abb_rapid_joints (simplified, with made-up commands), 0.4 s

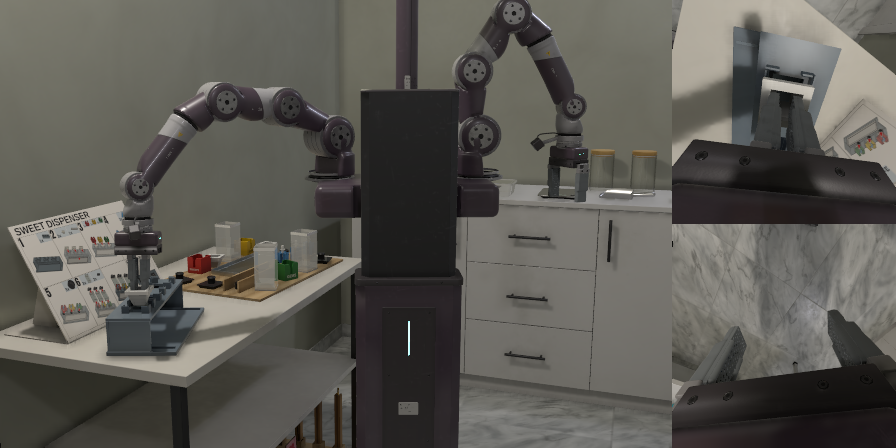R joints 91 -7 28 131 0 28 -25, 53 -417 299, 0 0 -100, 92 40 0, 94. L joints 124 61 11 67 -7 38 -119, -247 607 142, -9 1 -100, -2 100 1, 13. Torso joints 789. Base. Camera -1877 118 592, 98 3 -19, 3 -100 -1
T_ROB_R: MoveAbsJ [91.3,-6.5,28.1,130.7,-0.3,27.8,-24.5], v10, fine, tool0;
T_ROB_R: g_MoveTo 94.0;
T_ROB_L: MoveAbsJ [124.5,60.9,11.2,66.6,-6.5,38.3,-118.5], v10, fine, tool0;
T_ROB_L: g_MoveTo 13.3;
Set_torso [789.4];
Set_base [0.0,0.0,0.0];

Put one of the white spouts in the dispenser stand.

T_ROB_L: MoveAbsJ [124.5,65.3,11.2,63.4,-6.3,37.1,-118.6], v80, fine, tool0;
T_ROB_L: g_MoveTo 21.5;
